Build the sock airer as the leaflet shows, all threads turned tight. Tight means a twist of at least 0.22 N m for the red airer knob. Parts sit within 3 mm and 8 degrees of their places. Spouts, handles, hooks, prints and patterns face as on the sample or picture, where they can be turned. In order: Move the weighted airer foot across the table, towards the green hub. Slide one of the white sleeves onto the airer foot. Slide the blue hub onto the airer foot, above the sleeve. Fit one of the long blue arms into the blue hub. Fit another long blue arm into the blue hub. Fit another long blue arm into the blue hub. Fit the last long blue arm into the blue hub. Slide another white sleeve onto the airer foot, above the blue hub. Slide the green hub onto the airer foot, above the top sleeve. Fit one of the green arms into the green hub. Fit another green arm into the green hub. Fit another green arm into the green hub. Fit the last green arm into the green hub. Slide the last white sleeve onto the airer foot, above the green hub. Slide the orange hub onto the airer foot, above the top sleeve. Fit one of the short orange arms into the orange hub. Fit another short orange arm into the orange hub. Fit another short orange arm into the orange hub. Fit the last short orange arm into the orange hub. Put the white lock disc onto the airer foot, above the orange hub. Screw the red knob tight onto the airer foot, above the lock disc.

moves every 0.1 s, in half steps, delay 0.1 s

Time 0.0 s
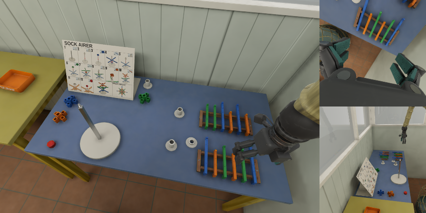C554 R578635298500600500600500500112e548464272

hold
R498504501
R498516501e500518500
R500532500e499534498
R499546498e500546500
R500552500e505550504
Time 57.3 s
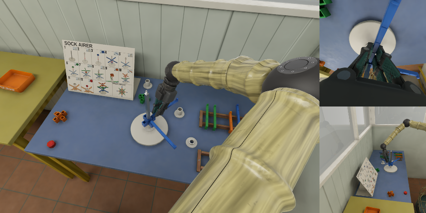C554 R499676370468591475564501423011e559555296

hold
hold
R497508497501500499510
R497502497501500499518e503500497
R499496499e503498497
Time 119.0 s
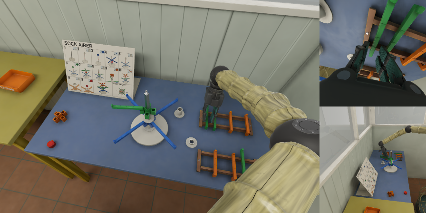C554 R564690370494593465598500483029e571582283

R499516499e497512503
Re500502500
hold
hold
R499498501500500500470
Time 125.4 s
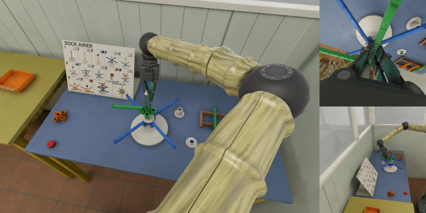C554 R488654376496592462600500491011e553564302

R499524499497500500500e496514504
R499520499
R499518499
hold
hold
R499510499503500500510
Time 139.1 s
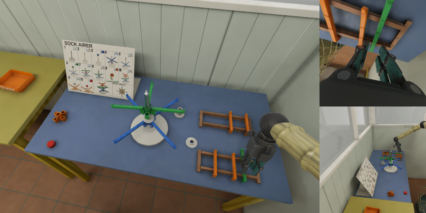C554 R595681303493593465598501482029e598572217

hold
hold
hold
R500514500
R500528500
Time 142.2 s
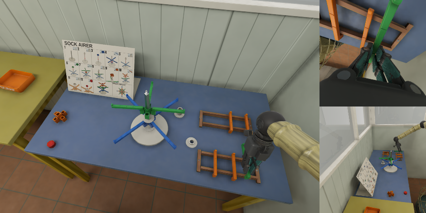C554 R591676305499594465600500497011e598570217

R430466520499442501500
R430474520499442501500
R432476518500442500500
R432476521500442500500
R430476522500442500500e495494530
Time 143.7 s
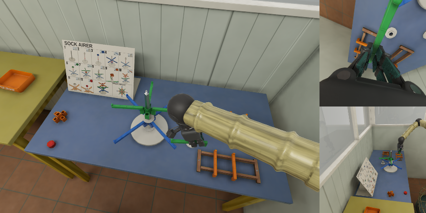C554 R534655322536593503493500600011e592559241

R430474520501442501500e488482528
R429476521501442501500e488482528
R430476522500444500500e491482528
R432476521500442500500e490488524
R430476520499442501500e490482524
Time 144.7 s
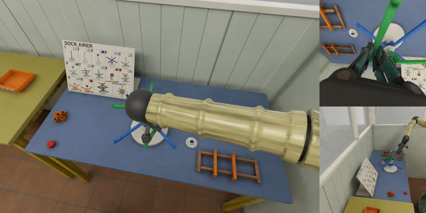C554 R495641334514593534408500538011e585549258

R452502540501458501500
R468516547501470501500
R484522538499484501500
R495516527
R501508513501500501500
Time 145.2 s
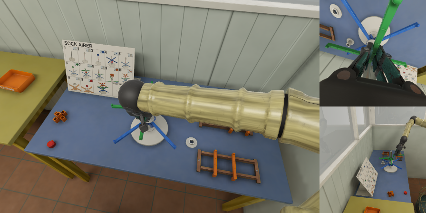C554 R485644344504593535400500509011e580549266

hold
hold
hold
R499500501
hold
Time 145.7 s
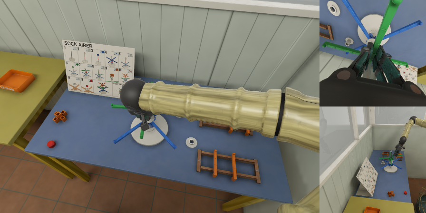C554 R486644345503593536400500509011e581549266

hold
R499500501
hold
hold
hold
R500506500
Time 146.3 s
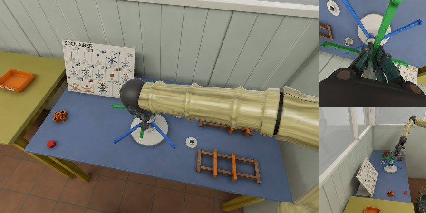C554 R485644345503593536400500510011e580549266

R499514499e501512501
R499518499e500516503
R500518500e498514504
R500516500
R499516499501500499500
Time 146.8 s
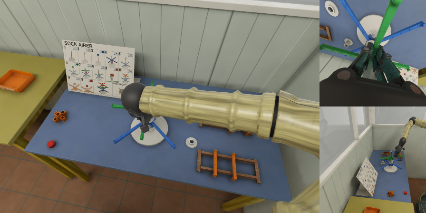C554 R486649345503593536400500510011e580552267

R497516500503500500500
R499516499
R500520500500500500500
R500522500501500499500
R500524500
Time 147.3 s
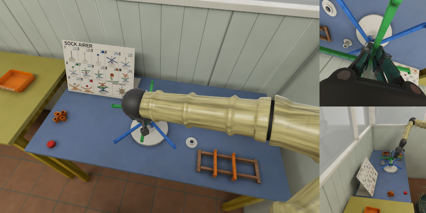C554 R485653345504592539400500510011e580554268

R499524499501500501500
R500522500503500500500
R500518500e501518501
R499518501e498518504
Re497510506
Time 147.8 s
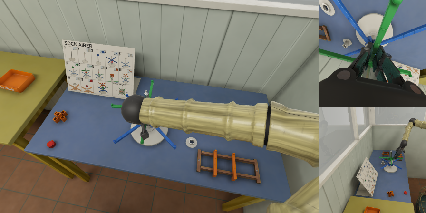C554 R485655344504591542400500510011e581557268

hold
hold
R499508501497498500510
R499502501496498501518
R500496503
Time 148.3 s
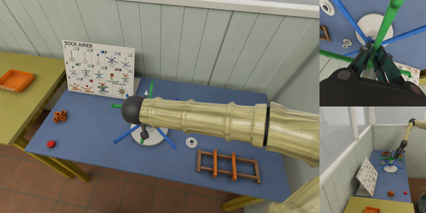C554 R485656345504591541400500509029e581557268

R500492497
R500488492
R500480489
R500460480500502500500
R503446475500504500500e511474473
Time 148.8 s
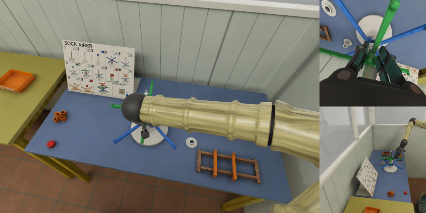C554 R486650342504591541400500510029e582553265

R527450491492514500500e511476473
R559466513483528502500e511480473
R581486533477536505500e508486479
R591498543477540505524e506492486
R594504546477542508500e503504494
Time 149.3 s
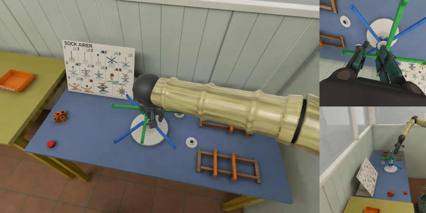C554 R502643346509596525406500535034e584549258

R592502548479542509500e501506499
R594504546480542511500e501504499
R589504547481542512500e500508503
R588504549483542514500e498512507
R588508549483544517500e497516511
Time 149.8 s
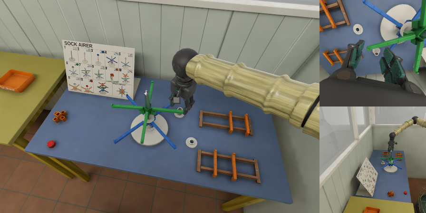C554 R528644359502600503428500569053e585551258

R582518551484544518500e494524520
R575530556485546519500e489530529
R559546559487548521500e485538536
R542560559490546524500e482548542
R520576556492546524500e481558541
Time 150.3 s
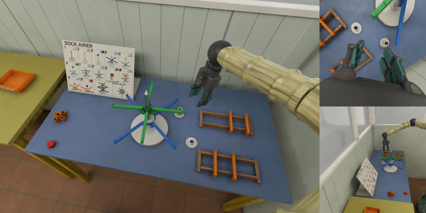C554 R547654375479597492465500594053e581561267

R499586551494546522500e481564538
R472588540497546523500e485568522
R450584528501546524500
R442570514502540523500
R443552504502532517500
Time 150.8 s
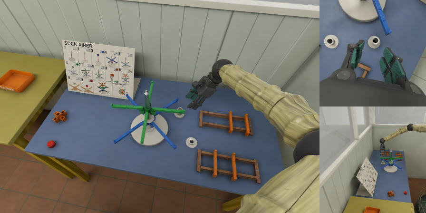C554 R539676385455589502506501600053e578578273

R456534500503522511500
R472520499504512507500
R484508498503506503500
hold
hold
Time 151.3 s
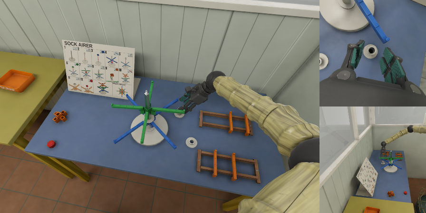C554 R533681385451587509518500598053e578581272

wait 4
R499498499
hold
hold
hold
R499516499
R499532499
R497546500e491530508
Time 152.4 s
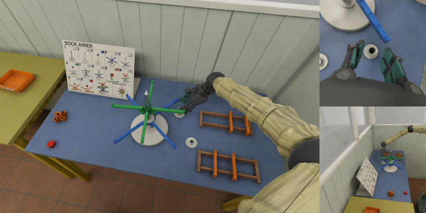C554 R533685384451587509518500598053e578583272

R499550501
R499544499
R500526500
R499512499
hold
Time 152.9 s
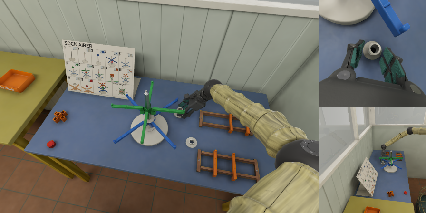C554 R533694385451587509518500598053e576588274

hold
R500498500501500499460
R500498500500500500460
R500498500500500500460
R499498501500500500467
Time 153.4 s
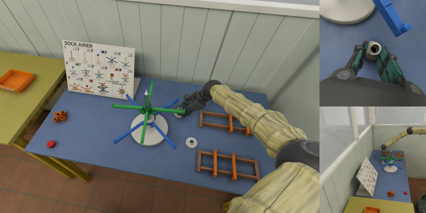C554 R533694384451587509518500598027e576588274

R497500500
hold
hold
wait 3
R501488501
R507478504
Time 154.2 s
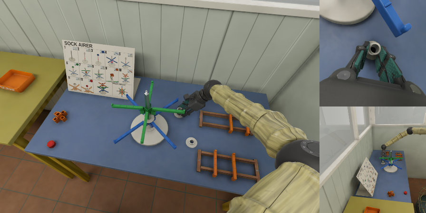C554 R533694385451587509518500598027e576588274

R528474518
R549472528
R554452528500498500500e497492508
R546430520e506478497
R517410500501498499500e517458483
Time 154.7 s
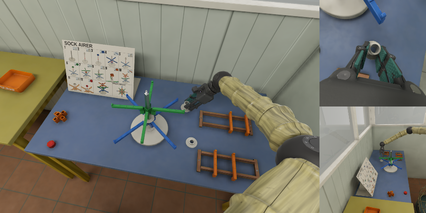C554 R545682390450586508517500599027e576584275

R485400481500496500500e525446468
R470398471500494500500e525444468
R468400470500494500500e524446464
R468400470499494501500e521452467
R468400470e518456466
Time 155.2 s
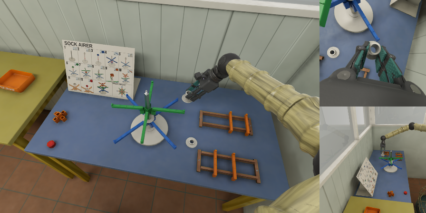C554 R538655383451587507513499599027e583569265

R470398471499496501500e515454469
R468398470500494500500e512456475
R465402469497494500500e511462471
R463402469499494501500e508464479
R454408469499494501500e506462478
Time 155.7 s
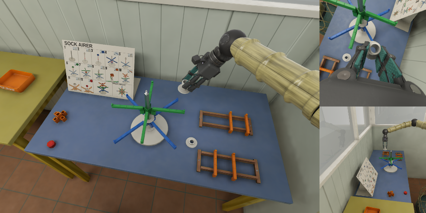C554 R530627375450587505509499600027e586558257

R441416465499494501500e505468482
R425434461500494500500
R412452462500494500500
R403478465499494501500
R399496469499494501500e490494521
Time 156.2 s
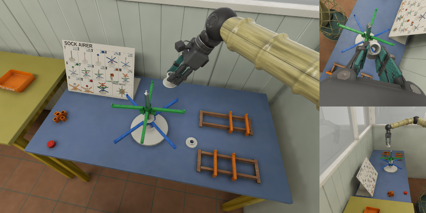C554 R509612365450587502504499600027e586550255

R409508474499494501500e491498520
R424514478e491500520
R447512485500498500500e494502514
R468506489500498500500
R486502497
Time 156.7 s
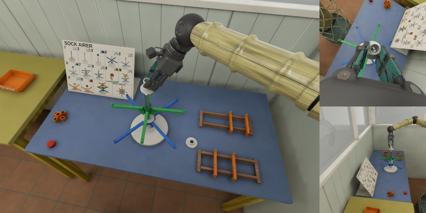C554 R491614360450587500500500600027e584550259

hold
hold
hold
R499506499
R499514499
R497518500
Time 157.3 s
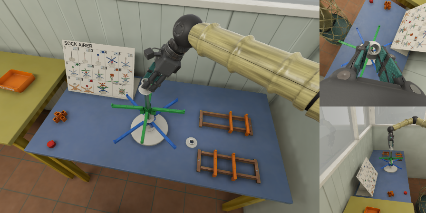C554 R491616360450587500500500600027e584550260

R499520501
R499520501
R499518499
R499518499
R500520500
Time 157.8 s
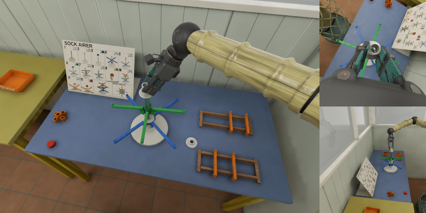C554 R491621360450587500500500600027e584552260

R500528500
R499542499
R499554499e498526510
R499564499e500534508
R497566497
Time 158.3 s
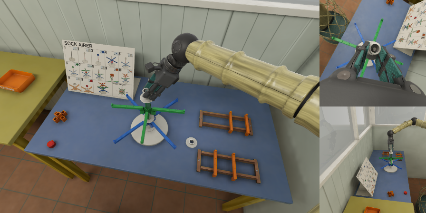C554 R491631360450587500500500600027e584557262

R496560498
R496544498
R497528497
R499518499
R499516499
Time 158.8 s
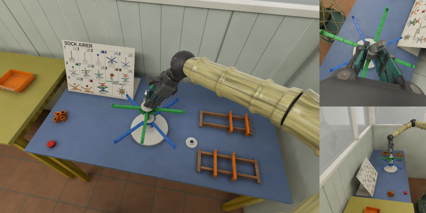C554 R491644360450587500500500600027e583561263

hold
hold
hold
R497500500499500501519
hold
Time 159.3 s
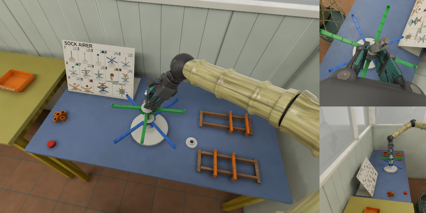C554 R491646360450587500500500600027e583561264

R499500499
hold
R503494500
R511488500
R527476499
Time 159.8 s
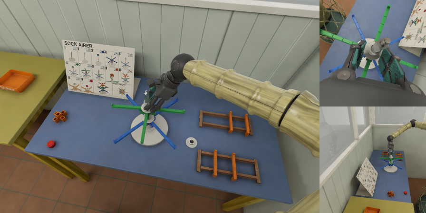C554 R492645360449586500500500600046e584561263

R544462500e512492475
R547442500500496500500e513490471
R535424499500492500500
R500420503499486501500
R453428506500480503500
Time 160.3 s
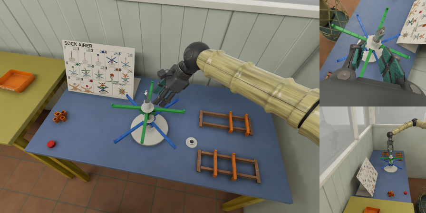C554 R502630360449586498496500600046e586556258

R416460508500476503540e470486556
R401500509498478504540e463508571
R396528510498480504540e459516575
R396538510498480504540e454518577
R395538509498480504540e450518575
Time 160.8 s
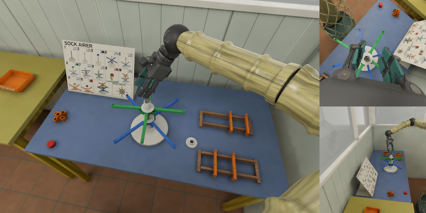C554 R478627362448584487476501597048e576557276

R392536512498482504538e444522578
R395536512500482503500e443524574
R396538510501482504500e440524571
R398538512498482504500e435530571
R398536512498482504500e430532569
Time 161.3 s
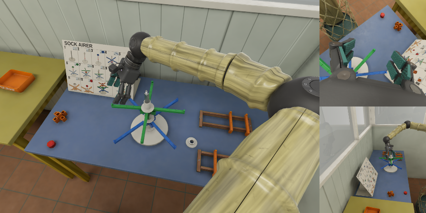C554 R449637365449582476459501591094e558564297

R396540510500482503500e425532566
R399542510500482503500e421532565
R401544509498482504500
R402542513498482504500
R402548510500482503500e411542552
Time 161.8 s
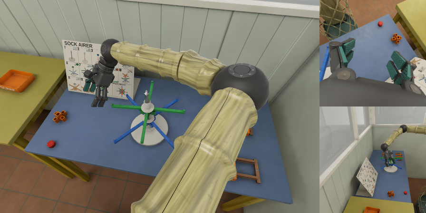C554 R421649368451580465442501582094e535573315

R402548510500482503500e407548547
R404548512498482504500e403546543
R404550512498482504500e394548540
R405554510499482501500e393548533
R405554510499482501500e385548530
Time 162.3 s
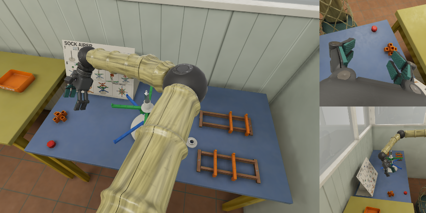C554 R394662372456578455428501570094e507586327

R406556512500482503500e383548523
R408556513500482503500e381546514
R415554512499484501500e377546510
R425548511499486501500e388538502
R442538509501488501500e410530498
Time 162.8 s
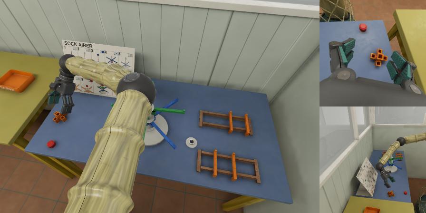C554 R369678375464575445417501556094e473599330

R463526505501492501500
R483512502
hold
R500500500501500499500
hold
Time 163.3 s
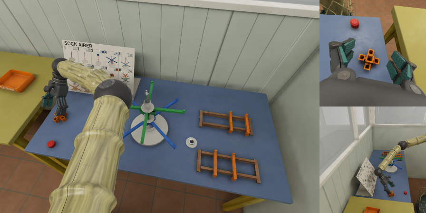C554 R362683376466575444415500552094e465602330

hold
hold
R501500501
R503502503
R503502503
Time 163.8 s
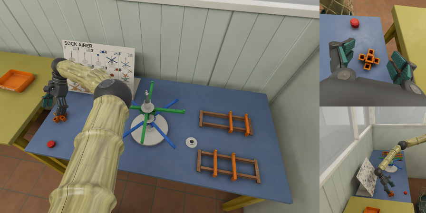C554 R362683376466576444414500552094e465602330

hold
hold
hold
R499508499
R499518499
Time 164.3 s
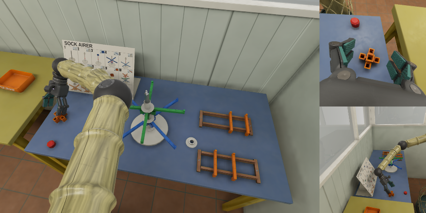C554 R362683376466576444414500552094e464602329

R499534499
R499544499
R500542500
R500532500
R500524500
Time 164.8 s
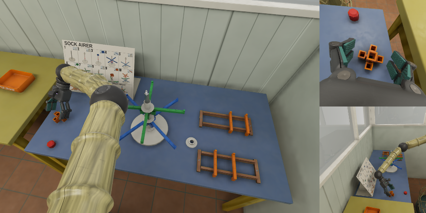C554 R362694376466575444414500552094e460608328

R499516499
R500508500
hold
hold
R501500499500502500460
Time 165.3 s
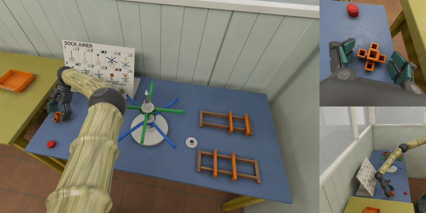C554 R362696376466576444414500552094e459609327

R501500499500500500460
R500500500500500500460
R497498500500500500460
R500498500500500500490
R500500500500500500490
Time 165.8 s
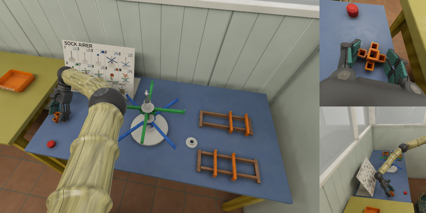C554 R362696376466576444415500552071e460609327

R500500500500500500490
hold
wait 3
R500490500
R501476499e517492503
R507454499e531480506
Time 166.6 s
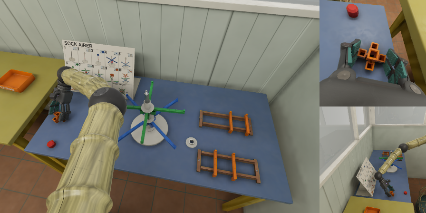C554 R362694376466576444415500552071e461608328

R517436498500502500500
R538426494
R560426490499504501500
R577430491499506501500e605460502
R585438488499506501500
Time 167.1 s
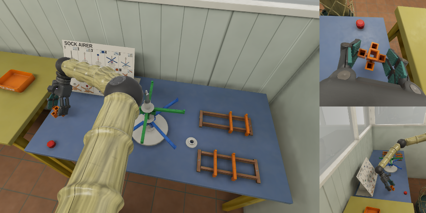C554 R372677375464576446416500555071e483596330

R587442487497506500500
R585442485497506500500
R587442487497506500500e595468481
R587442487497506500500
R588442488497506500500
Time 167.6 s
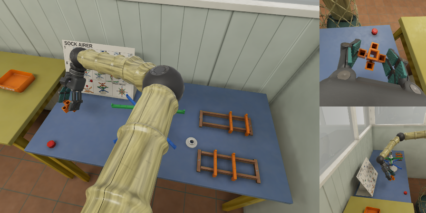C554 R396660371461576448420500560071e510585326

R588442488499506501500
R587442487499506501500e586466465
R585442488499506499500e579470464
R585442488499506499500e576470461
R585442488497504500500
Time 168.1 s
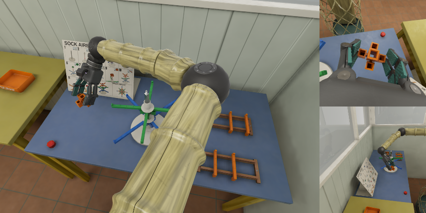C554 R420644367457576450424500565071e534574316

R587442487497504500500
R587442487500506500500
R587442487500506500500e569468448
R585442488497506500500e563474448
R585444488497506500500e556474449
